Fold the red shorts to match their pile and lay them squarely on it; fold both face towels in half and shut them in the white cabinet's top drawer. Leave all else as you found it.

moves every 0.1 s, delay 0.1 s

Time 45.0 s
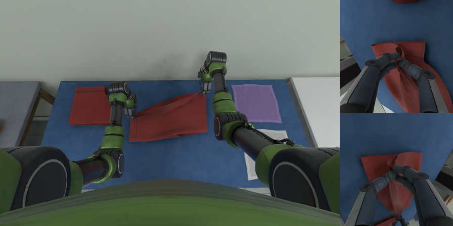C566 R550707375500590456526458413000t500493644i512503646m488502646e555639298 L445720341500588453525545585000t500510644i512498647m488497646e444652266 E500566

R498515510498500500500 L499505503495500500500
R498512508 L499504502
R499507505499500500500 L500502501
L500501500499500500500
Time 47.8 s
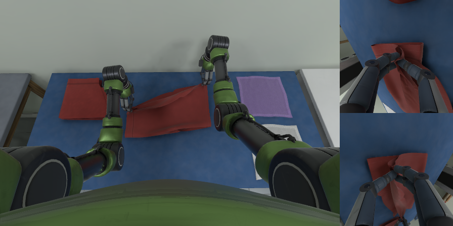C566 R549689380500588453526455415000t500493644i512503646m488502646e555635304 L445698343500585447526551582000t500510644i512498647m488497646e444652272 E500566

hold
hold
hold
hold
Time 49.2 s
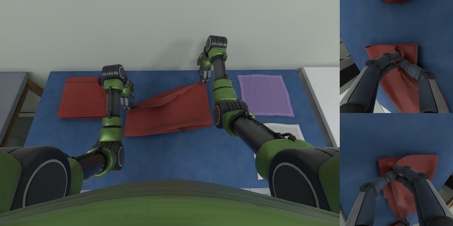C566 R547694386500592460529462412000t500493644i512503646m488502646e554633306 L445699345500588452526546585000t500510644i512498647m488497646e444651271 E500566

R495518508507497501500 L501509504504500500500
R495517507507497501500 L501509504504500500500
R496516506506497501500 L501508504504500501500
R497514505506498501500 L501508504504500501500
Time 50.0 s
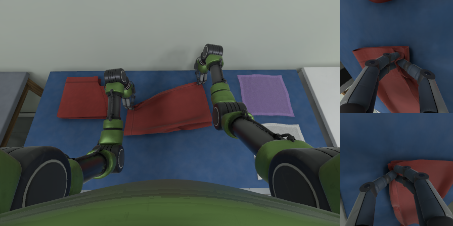C566 R544704391500596471534473410000t500493644i512503646m488502646e554634305 L446704349500591459526540588000t500510644i512498647m488497646e444652270 E500566

hold
hold
L500500500
R501500499
hold
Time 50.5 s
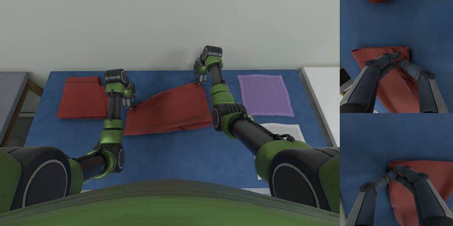C566 R544705391501596473535474410000t500493644i512503646m488502646e553635304 L446705349500591459525540588000t500510644i512498647m488497646e444652270 E500566

L500500499501500500500
R500499498501500500500 L500499498502500500500
R500499496502500500500 L501499496504500500500
R500499494503500500500 L501499496506500500500
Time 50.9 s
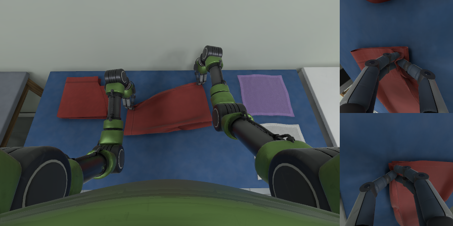C566 R544705391501596473535475410000t500493644i512503646m488502646e553635303 L446705349500592460525539589000t500510644i512498647m488497646e445652269 E500566

R501499493504500501500 L501499495507500500500
R501500493504500501500 L500499495508500500500
R501500493504500500500 L500499495508500500500
R501500494504500500500 L500499495508500500500
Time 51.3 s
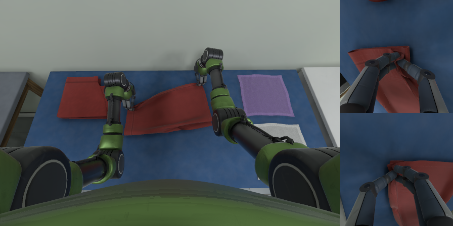C566 R544705389500597477535479409000t500493644i512503646m488502646e554639299 L446704348500594467525532591000t500510644i512498647m488497646e445653263 E500566

R501500494504500500500 L500499495507500500500
R501500495504500500500 L500499495506500500500
R501500495
L501499498503500500500
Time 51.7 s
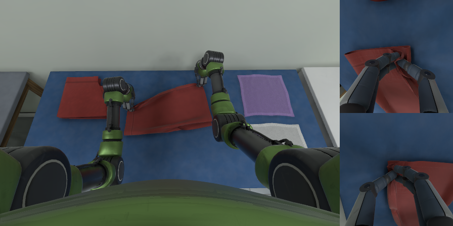C566 R545705388500598481535483408000t500493644i512503646m488502646e554641295 L446704347500597475525525594000t500510644i512498647m488497646e445654258 E500566

hold
hold
L500500499
hold
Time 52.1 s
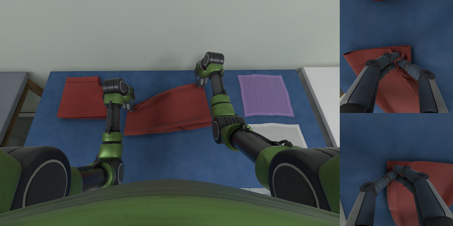C566 R545705387500598482535483408000t500493644i512503646m488502646e554641294 L446704347500597476525523594000t500510644i512498647m488497646e445654257 E500566

Rm500481489 Lt500476486i500522487
Rt500516490i500488492m500490493 Lt500484491i500512492m500512492
Rt500498498i500506498m500508499 L500499499t500501499i500493498m500494498
Rt500484502i500515500m500516501 Lt500514502i500480500m500481500
Rt500481503i500521501m500519502 Lt500517503i500478501m500480501
Rt500482503i500519502m500518502 Lt500517503i500480501m500481502
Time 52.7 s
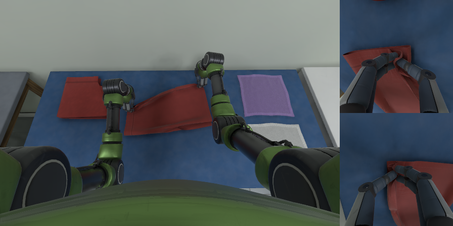C566 R545705387500598482535483408008t500486644i512511645m488511645e554641294 L446704347500597476525523594010t500515644i512488646m488487645e445654257 E500566

Rt500492501i500510501m500510501 Lt500507501i500491501m500492501
Lm500498500
Rt500501500m500501500 Lt500499500i500501500
hold
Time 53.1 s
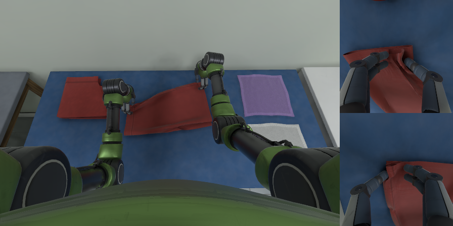C566 R545705387500598482535483408032t500475646i512524647m488524647e554641294 L446704347500597476525523594033t500525646i512476647m488476647e445654257 E500566

hold
R500499500501500500500 L500500500501500500500
R500500501503500500500 L500501501503500500500
R500500502504500500500 L500501502505500500500
R500501503505500500500 L500501502507500500500
R500500504506500500500 L500501504508500500500
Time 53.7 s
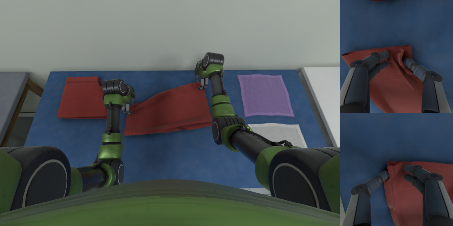C566 R545705388500599485535486407032t500475646i512524647m488524647e554642293 L446705347500598480526520595032t500525646i512476647m488476647e445654255 E500566

R499500505507500500500 L500502504509500500500
R499500506508500500500 L500501507509500500500
R499501508507500500500 L500501508509500500500
R499501510506500500500 L499501511507500500500
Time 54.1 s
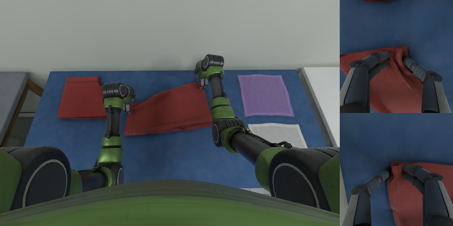C566 R544706390500600491535492407032t500475646i512524647m488524647e554643292 L446705349500599488525512596032t500525646i512476647m488476647e445654253 E500566

R499500513 L499501513506500500500
R499500516503500500500 L499500516504500500500
R498499518503500500500 L499500518504500500500
R498499518i500499500 L499500518
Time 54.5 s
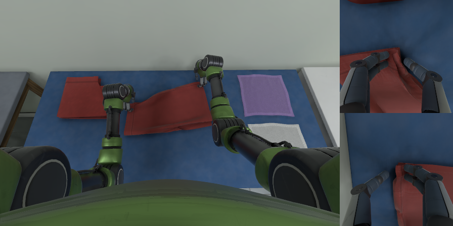C566 R544706395500600496535497406032t500475646i512524647m488524647e554642294 L446706354500600495526505597032t500525646i512476647m488476647e445654254 E500566

R497499517503500500500 L499500517503500500500
R497499513 L499499515503500500500m500501500
R497498509502500500500 L500499513503500500500
R497496505 L501496510
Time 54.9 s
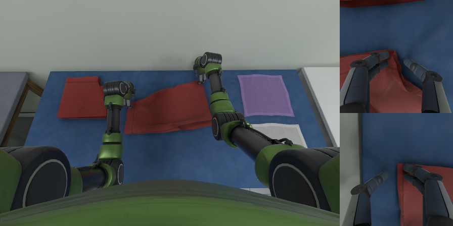C566 R543706400500600499535499406031t500475646i512524647m488524647e553639298 L445706360500600498526502597032t500525646i512476647m488475647e445654258 E500566

R497492503 L501492508
R496487502 L502488506
R496483501 L502484504m500502500
R495481501 L503483503m500501500
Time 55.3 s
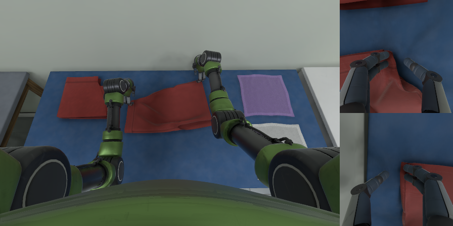C566 R542704401500600500535500406031t500475646i512524647m488524647e553639299 L446704363500600499526501597032t500525646i512476647m488476647e445654259 E500566

R496481500 L503482502
R496483499 L503484501
R497486499 L502486501
R498490499 L501491500
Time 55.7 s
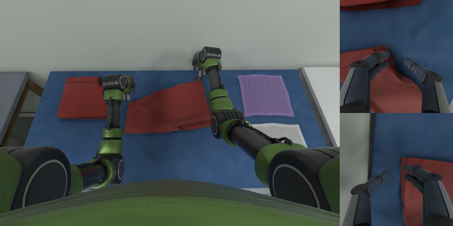C566 R541699402500600500535500406031t500475646i512524647m488524647e552639299 L447699364500600499526501597031t500525646i512476647m488477647e445653261 E500566

hold
hold
hold
hold
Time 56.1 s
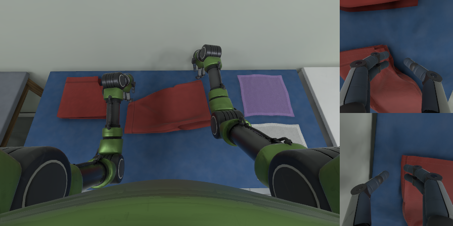C566 R540696402500600500535500406031t500475646i512524647m488524647e552639299 L447697364500600499526501597031t500525646i512476647m488477647e445653261 E500566

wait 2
B499497505
B497491515
B494484527
L502498498501500500500 B491477537
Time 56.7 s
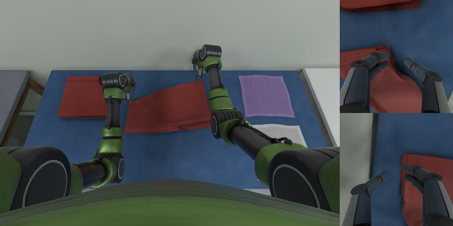C566 R541696402500600500535500406031t500475646i512524647m488524647e553639298 L447697364500600499526501597031t500525646i512476647m488477647e446653260 E500566

B489472546
R502499498 B488466555
B487462563
B486458570
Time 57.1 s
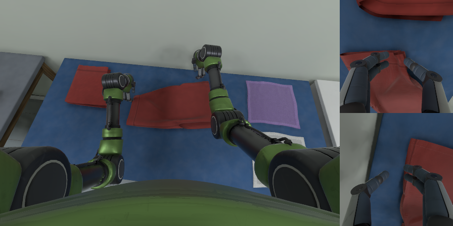C566 R541696402500600500535500406031t500475646i512524647m488524647e553639299 L447697364500600500526500597031t500525646i512476647m488477647e447653259 E500566

B485455575
B484452578
B484450581
B484450582
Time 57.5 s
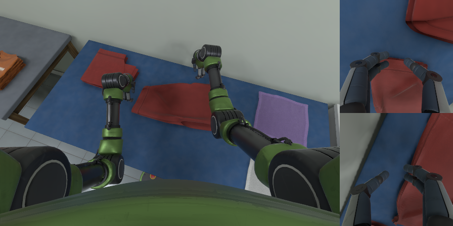C566 R541696402500600500535500406031t500475646i512524647m488524647e553639299 L447697364500600500526500597031t500525646i512476647m488477647e447653258 E500566

B484451581
B484453578
B485455574
B486458569
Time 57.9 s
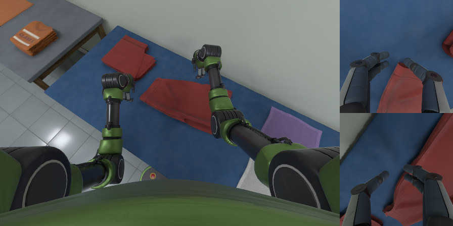C566 R540696402500600500535500406031t500475646i512524647m488524647e552639299 L447697364500600500526500597031t500525646i512476647m488477647e445653262 E500566

B487462563
B488467555
B489472546
B492478536
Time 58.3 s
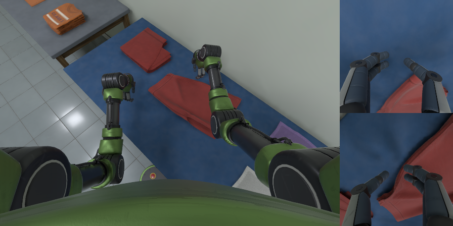C566 R540696402500600500535500406031t500475646i512524647m488524647e552639299 L447696364500600500526500597031t500525646i512476647m488477647e445653260 E500566

B494484526
B497491515
hold
hold
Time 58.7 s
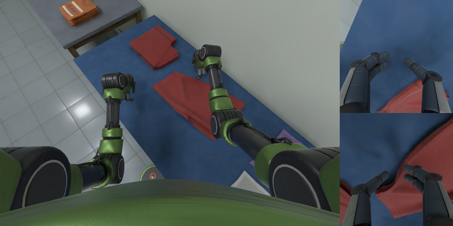C566 R540696402500600500535500406031t500475646i512524647m488524647e552639299 L446697364500600500526500597031t500525646i512476647m488477647e444653262 E500566

hold
hold
hold
hold
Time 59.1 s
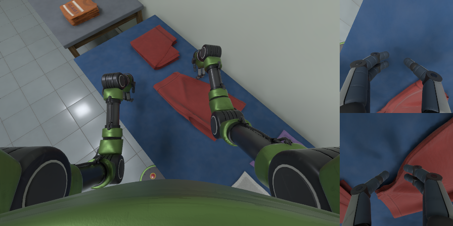C566 R541696402500600500535500406031t500475646i512524647m488524647e553639298 L447697364500600500526500597031t500525646i512476647m488477647e445653261 E500566

hold
hold
hold
R502499498500497500500t500494500i500506500m500506500 L504499495500501500500t500505500i500495500m500495500
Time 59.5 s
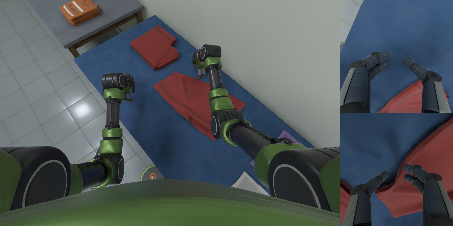C566 R540696402500600500535500406031t500475646i512524647m488524647e552639299 L447697364500600500526500597031t500525646i512476647m488477647e445653261 E500566

R504499497500495500500t500490500i500510500m500509500 L510499491500502500500
R506499496500492500500t500491500i500509500 L515499487500504500500t500504500i500496500
R507499495500489500500 L519499485500505500500
R508500495500487500500 L522499484500506500500
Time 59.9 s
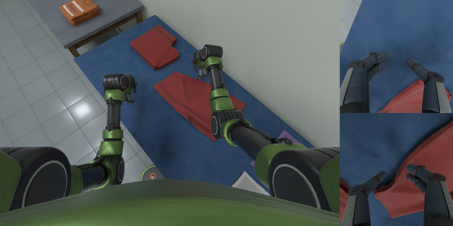C566 R541696401500600500539500408046t500468646i512531647m488531647e553639298 L449697362500600500527500596040t500529646i512472647m488472647e445654259 E500566

R509500494500486500500 L524499482500506500500
R510500494500485500500 L527499481500507500500
R511500493500483500500 L529499479500508500500
R512500492500482500500 L531499479500509500500
